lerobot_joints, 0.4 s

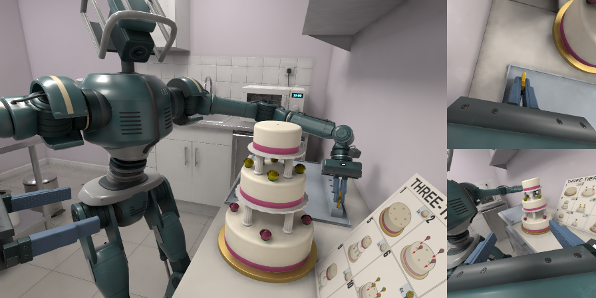R joints 61 87 -71 94 -5 78 -100, 394 -318 238, 8 99 -9, 100 -8 0, 110. L joints 80 47 -87 51 116 -70 -70, 613 346 66, 21 -46 -86, -92 -38 -1, 6. Torso joints 427. Base. Camera 757 -429 438, -59 75 -30, 77 63 4
{"right_j1.pos": 60.8, "right_j2.pos": 87.3, "right_j3.pos": -71.1, "right_j4.pos": 93.8, "right_j5.pos": -5.3, "right_j6.pos": 78.4, "right_j7.pos": -99.6, "right_grip.pos": 100, "left_j1.pos": 80.1, "left_j2.pos": 47.3, "left_j3.pos": -86.5, "left_j4.pos": 51.3, "left_j5.pos": 115.7, "left_j6.pos": -69.9, "left_j7.pos": -70.5, "left_grip.pos": 5, "t1.pos": 426.5, "forward.pos": 0.0, "left.pos": 0.0, "turn_left.pos": 0.0}

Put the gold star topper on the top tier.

{"right_j1.pos": 60.8, "right_j2.pos": 87.4, "right_j3.pos": -71.1, "right_j4.pos": 93.9, "right_j5.pos": -5.3, "right_j6.pos": 78.4, "right_j7.pos": -99.7, "right_grip.pos": 100, "left_j1.pos": 81.3, "left_j2.pos": 47.8, "left_j3.pos": -86.3, "left_j4.pos": 52.3, "left_j5.pos": 115.2, "left_j6.pos": -71.0, "left_j7.pos": -69.3, "left_grip.pos": 0, "t1.pos": 426.6, "forward.pos": 0.0, "left.pos": 0.2, "turn_left.pos": 0.0}
